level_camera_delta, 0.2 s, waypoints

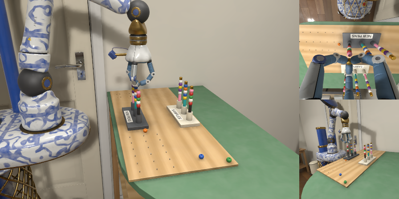R -38 272 817, 0 100 -1, 29 1 96, 8, tips 0 -12 132, 11 6 132, -10 6 132. Base. Camera 446, 0 37 93, 100 -1 0

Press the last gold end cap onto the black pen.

R500520500500500500492t500503498i497497498m504498497 B500501500
